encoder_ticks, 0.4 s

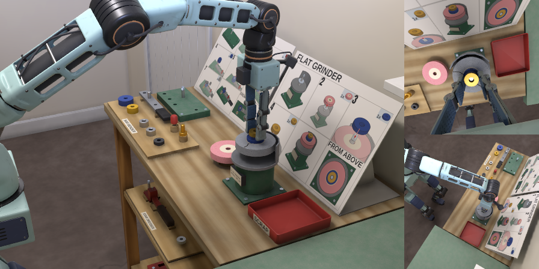R joints 19 52 37 61 -29 76 -169, 661 -4 175, 0 0 -100, 6 -100 0, 33. Torso joints 358. Base. Camera 47 -1066 798, 36 81 -46, 91 -41 -2
2259,2639,2471,2739,1717,2909,122,33,358,0,0,2048

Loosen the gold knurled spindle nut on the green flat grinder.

2257,2637,2468,2738,1719,2910,134,44,358,0,0,2048
